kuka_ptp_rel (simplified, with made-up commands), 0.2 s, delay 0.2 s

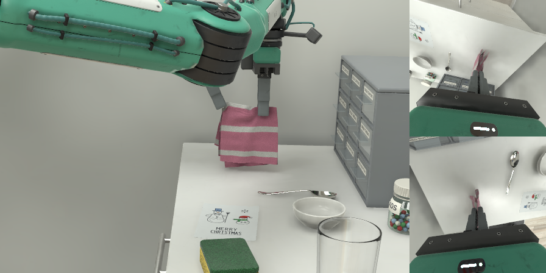R joints 76 22 -68 57 69 -101 -105, 758 -224 125, -5 -6 -100, -69 -71 8, 3. L joints 87 1 -95 67 -98 59 -154, 699 -162 137, 27 -34 -90, 68 73 -7, 2. Torso joints 625. Camera -222 -1051 440, 68 68 -28, 71 -70 2

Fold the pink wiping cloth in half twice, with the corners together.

R: PTP_REL {A1 -0.08, A2 0.23, A3 0.04, A4 0.42, A5 -0.03, A6 0.04, A7 0.13}
R: GRIP(0.3)
L: PTP_REL {A1 -0.06, A2 -0.05, A3 0.01, A4 -0.01, A5 -0.03, A6 -0.08, A7 0.06}
L: GRIP(4.4)
